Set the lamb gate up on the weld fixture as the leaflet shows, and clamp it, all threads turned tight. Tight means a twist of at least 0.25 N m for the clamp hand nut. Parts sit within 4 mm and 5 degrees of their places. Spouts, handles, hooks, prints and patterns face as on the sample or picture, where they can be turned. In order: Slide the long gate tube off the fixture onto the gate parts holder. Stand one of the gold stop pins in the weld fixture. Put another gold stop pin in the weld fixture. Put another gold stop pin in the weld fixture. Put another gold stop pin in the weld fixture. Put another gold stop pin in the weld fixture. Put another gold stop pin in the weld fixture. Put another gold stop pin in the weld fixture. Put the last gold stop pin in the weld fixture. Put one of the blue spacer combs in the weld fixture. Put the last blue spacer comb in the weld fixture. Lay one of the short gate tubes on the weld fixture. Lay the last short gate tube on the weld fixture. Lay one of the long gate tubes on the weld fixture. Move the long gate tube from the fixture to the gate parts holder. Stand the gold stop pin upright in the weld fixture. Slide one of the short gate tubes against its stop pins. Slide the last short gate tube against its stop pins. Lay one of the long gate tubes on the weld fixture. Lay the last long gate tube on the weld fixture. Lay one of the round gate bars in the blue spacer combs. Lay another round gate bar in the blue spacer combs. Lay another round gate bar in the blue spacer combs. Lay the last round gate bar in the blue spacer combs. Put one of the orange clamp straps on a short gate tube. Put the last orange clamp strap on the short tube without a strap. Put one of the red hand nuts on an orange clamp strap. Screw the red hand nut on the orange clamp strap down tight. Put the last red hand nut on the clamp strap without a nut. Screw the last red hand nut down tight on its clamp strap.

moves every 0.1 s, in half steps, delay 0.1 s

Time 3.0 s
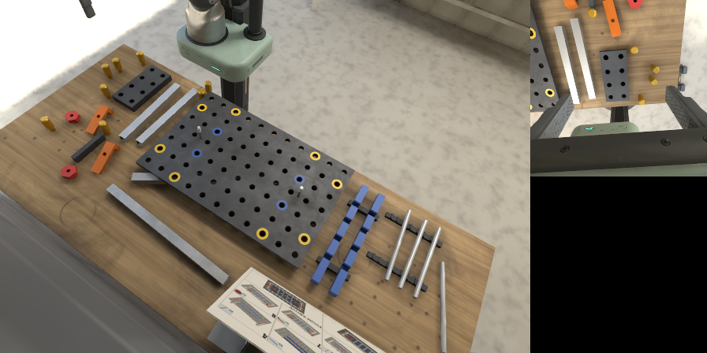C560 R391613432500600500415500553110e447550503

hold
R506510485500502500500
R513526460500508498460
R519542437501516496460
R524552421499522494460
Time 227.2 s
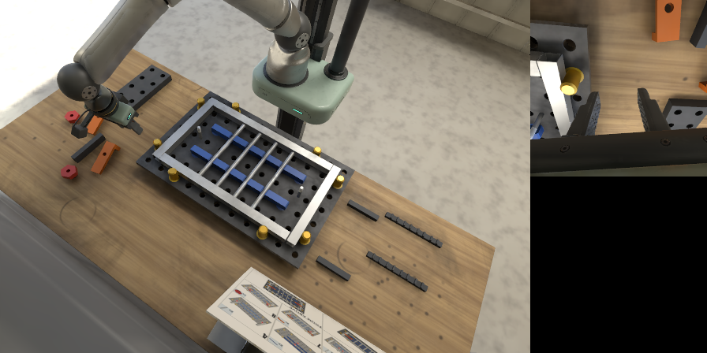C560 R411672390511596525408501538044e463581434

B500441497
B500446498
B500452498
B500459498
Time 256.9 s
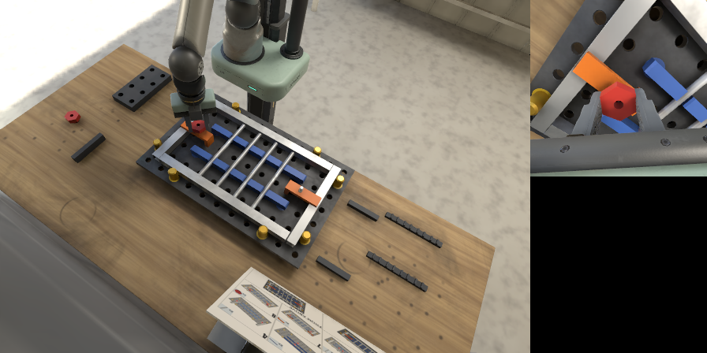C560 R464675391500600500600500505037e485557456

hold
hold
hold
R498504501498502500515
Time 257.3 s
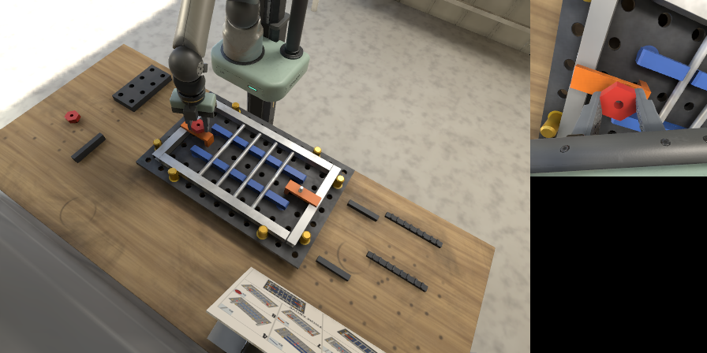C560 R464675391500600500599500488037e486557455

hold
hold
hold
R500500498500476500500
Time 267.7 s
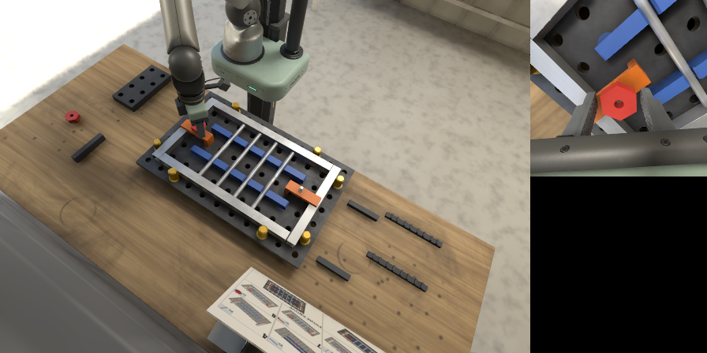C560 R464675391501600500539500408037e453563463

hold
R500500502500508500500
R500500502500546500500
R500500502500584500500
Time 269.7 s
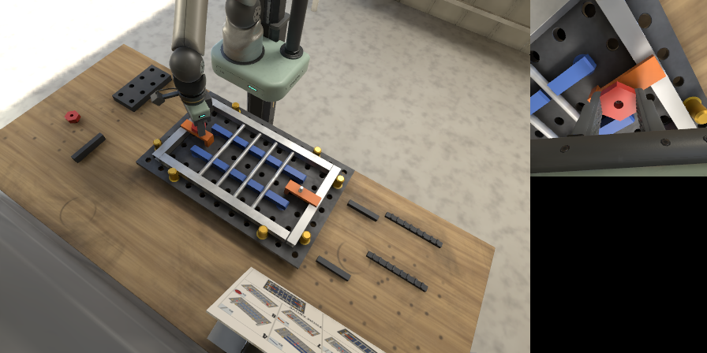C560 R464676391500600500472500596037e477557457

R500500502499604498500
R500500502499606498500
R500500502499606498500
R500500502499604498500
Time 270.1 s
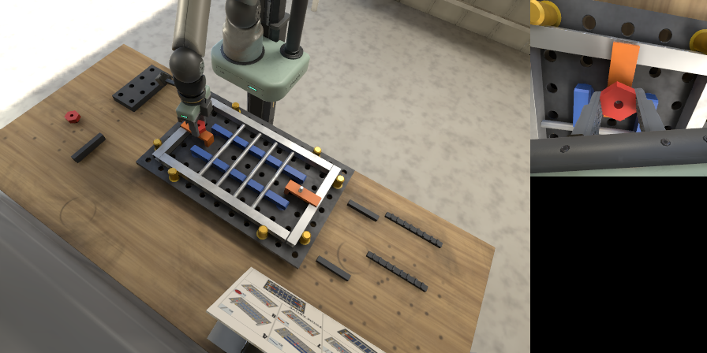C560 R464676391500600500550500587037e481557456

R500500502499604498500
R500500502499606498500e508500500
R500500502498606500500
R500500502500598500500
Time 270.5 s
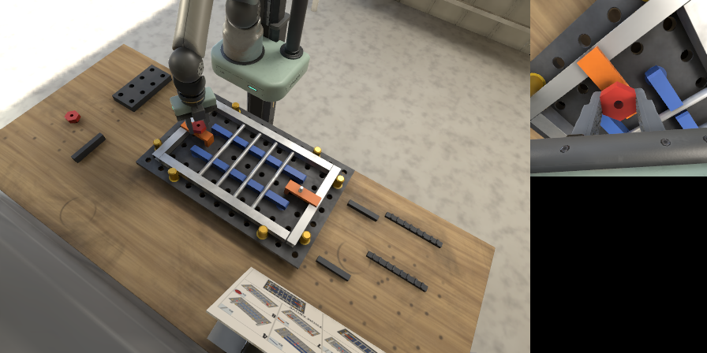C560 R464676391500600500597500524037e484557456

R500500502500560500500
R500500502498520500500
hold
hold
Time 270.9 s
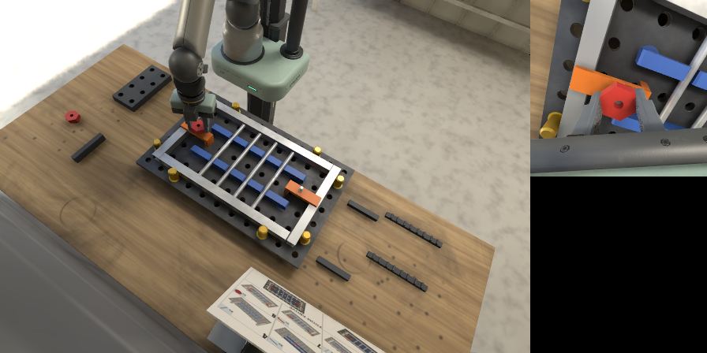C560 R464676391500600500599500487037e485557455

R500500502500498500515
hold
hold
hold
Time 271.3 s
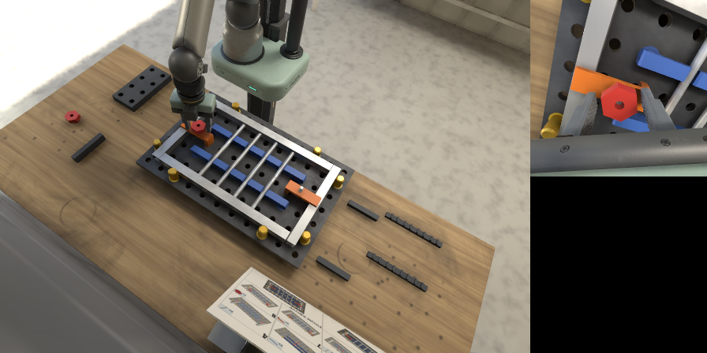C560 R464676391500600500599500487052e485557455

R500500498498492500500
R500500498498456500500
R500500500500416500500
R500500500500398500500
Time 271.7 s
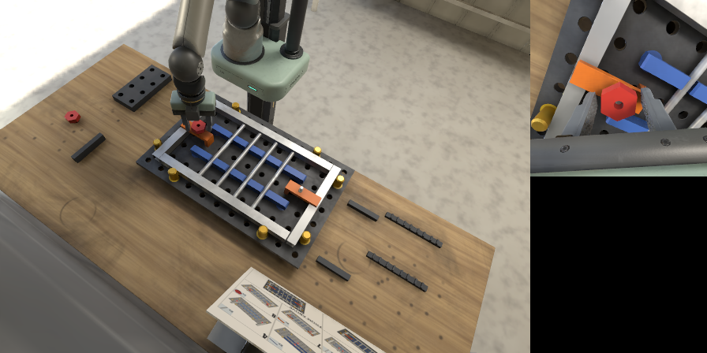C560 R464676391501600500598499520052e484557456

R500500500500394500500
R500500500500396500500
R500500500500396500500
R500500500498394500500
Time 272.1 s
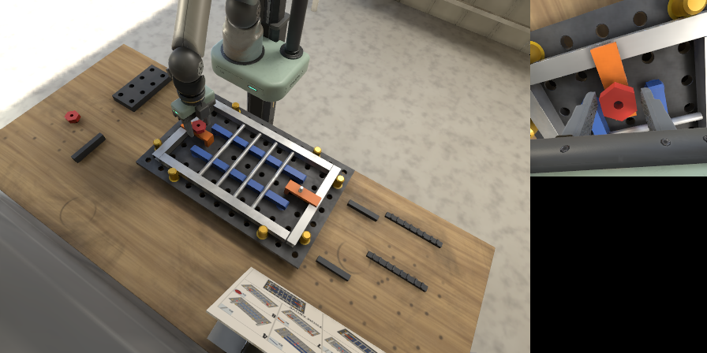C560 R464676391501600500553499585052e480557457

R500500500498394500500
R500500500500396500500
R500500500500396500500e476502505
R500500500500396500500
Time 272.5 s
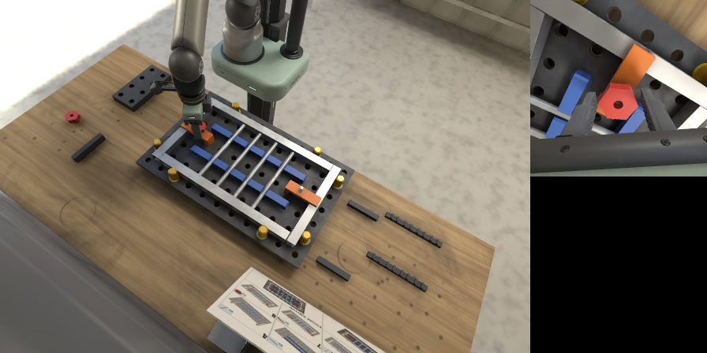C560 R464676391501600500475500597052e476557458

R498500501500396500500
R500500500498396500500
R500500500498396500500
R500500500500394502500
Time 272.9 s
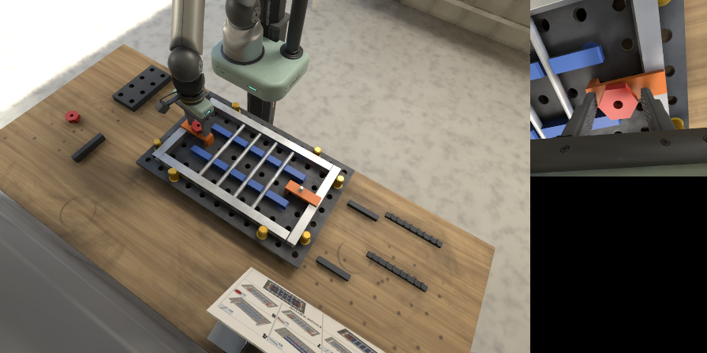C560 R464676391501600500413501550052e472557459

R500500500500394502500
R500500500500396500500
R500500500500396500500
R500500500500394500500e470506507
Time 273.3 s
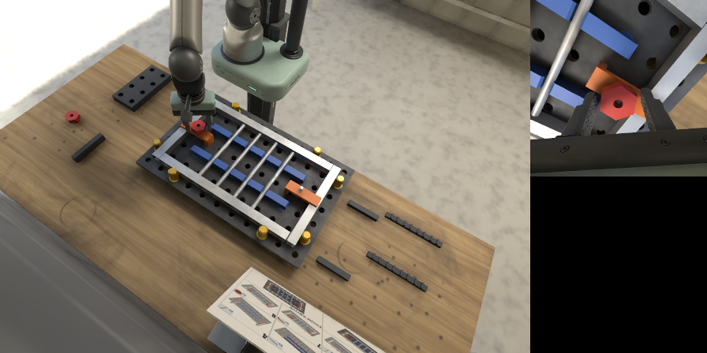C560 R464676391501600500404501472052e468558460

R500500500500394500500
R498500500498396500500
R502500500498396500500
R501502502500396500500
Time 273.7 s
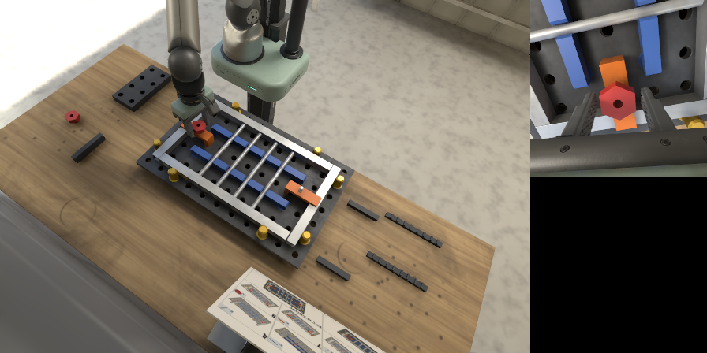C560 R464676391501600500454500411052e461560462

R500502500500396502500
R500500498498396500500
R500500500500402500500
R498500500500440500500
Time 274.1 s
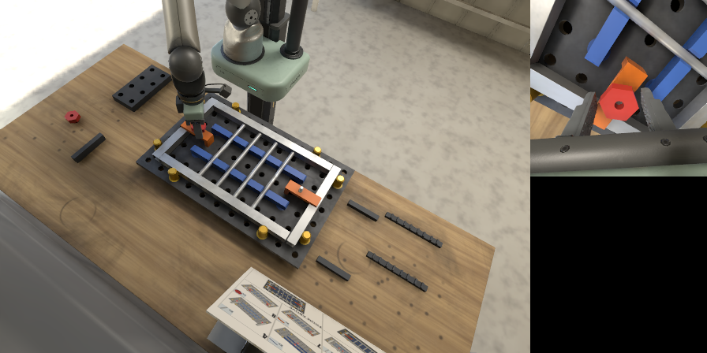C560 R464676391501600500530500405052e454562463

R500500500500480500500
hold
R500500500500500500460
R500500500500502500460
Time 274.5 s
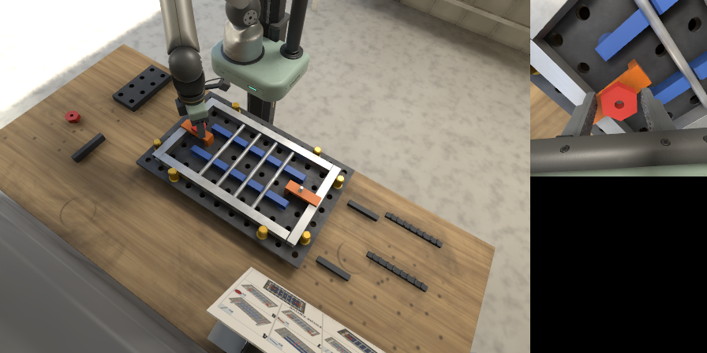C560 R464676391501600500539500408037e453563463

R500500502500502500463
hold
R500500502500508500500
R500500502500544500500
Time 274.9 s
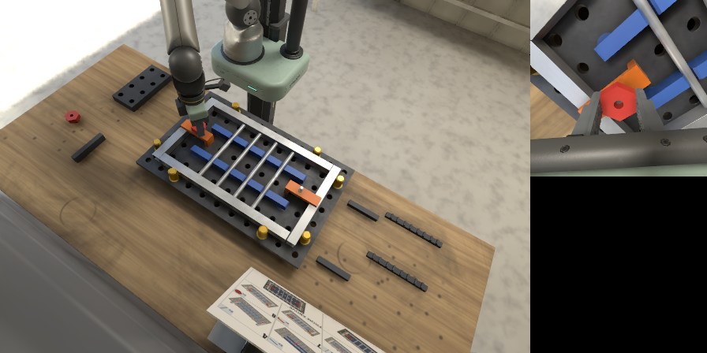C560 R464676391501600500536500407037e454562463

R500500502500584500500e526490496
R500500502500602500500
R500500502500606500500
R500500502500606500500
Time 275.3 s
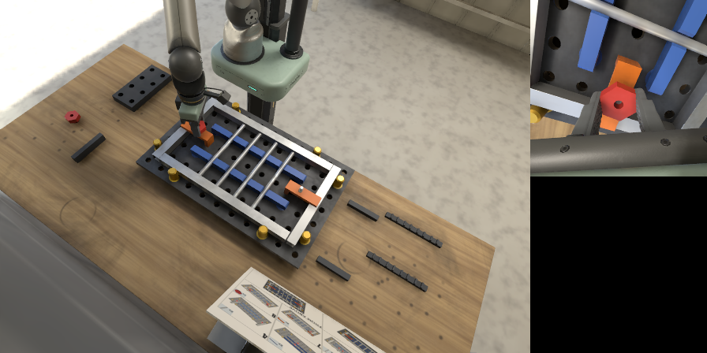C560 R464676391501600500467500405037e460560462

R500500502500606498500
R500500502500608498500
R500500502502608499500
R500500502502606499500
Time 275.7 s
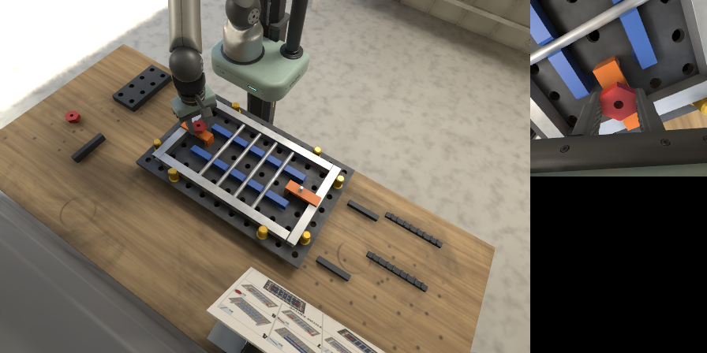C560 R464676391500600499409500459037e467558460

R500500502502604499500
R500500502500606498500
R500500500500606498500
R500500500500606498500
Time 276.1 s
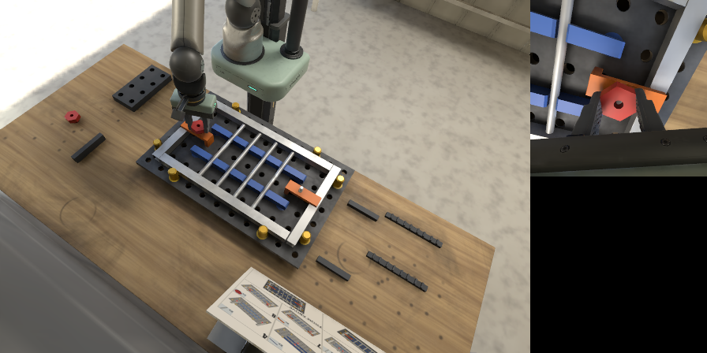C560 R464676391500600500407500537037e472557459

R500500500501604496500
R500500502501604496500
R500500500500606498500
R500500500500606498500
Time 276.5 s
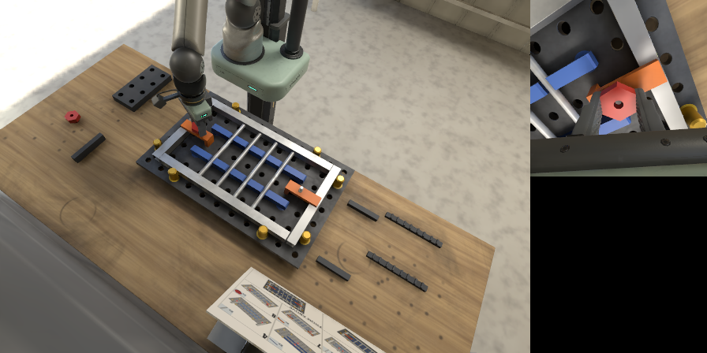C560 R464676391500600500462500593037e477557457

R500500500499606498500
R500500502499604498500e506500499
R500500502499604498500
R500500502499606498500
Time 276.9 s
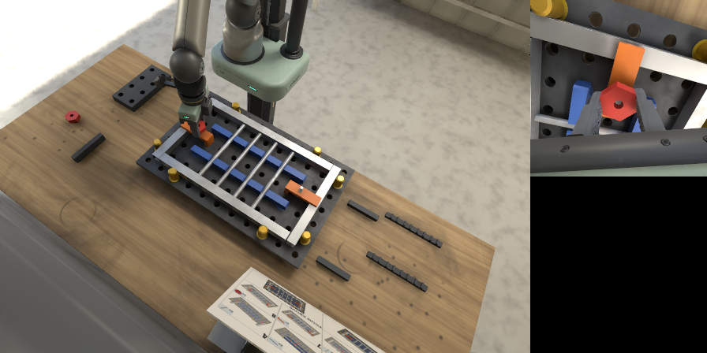C560 R464676391500600500541500591037e479557457

R500500500499606498500
R500500502499604498500
R500500502499604498500
R500500502499606498500
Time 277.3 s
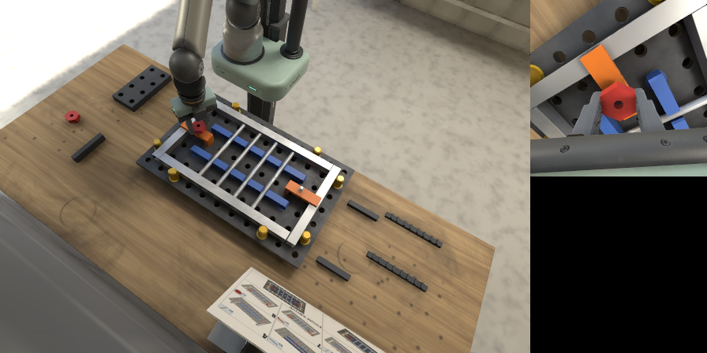C560 R464676391500600500594500534037e483557456

R500500502500598500500
R500500502500560500500
hold
R500500502500502500500
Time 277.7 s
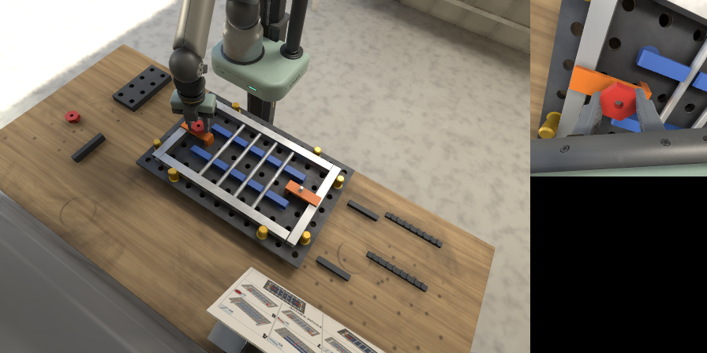C560 R464676391500600500599500487037e485557455

hold
R500500502500500500515
hold
hold
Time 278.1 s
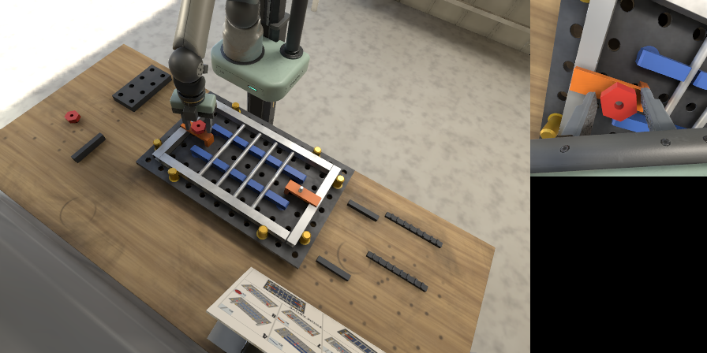C560 R464676391500600500599500487052e485557455

hold
R500500498500492500500
R500500498500454500500
R500500500500414500500
R500498502498398500500
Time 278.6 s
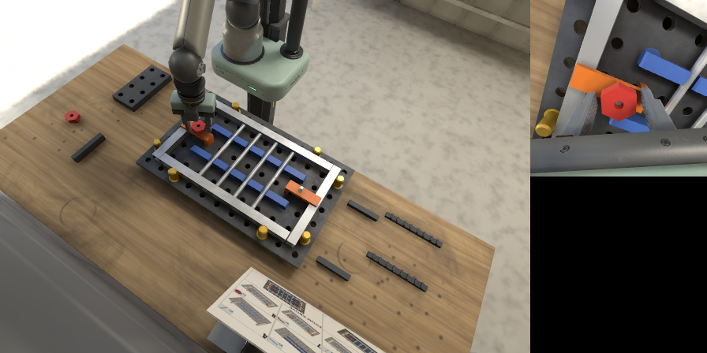C560 R464676391500600500599500511052e484557455

R500500500498396500500
R500500500500396500500
R500500500500394500500
R500500500500394500500
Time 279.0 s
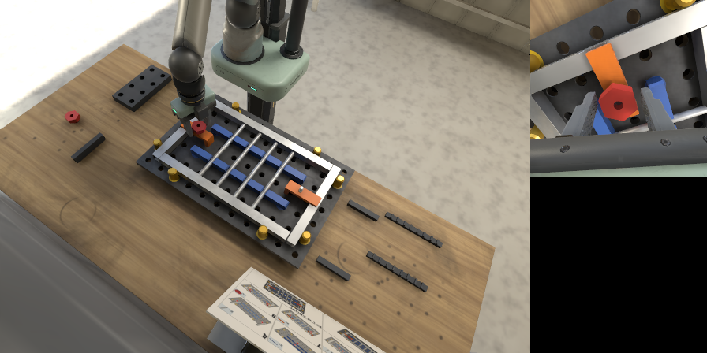C560 R464676391501600500561500579052e480557457

R500500500500396500500
R500500500500396500500
R500500500498396500500e476502507
R500500500498396500500
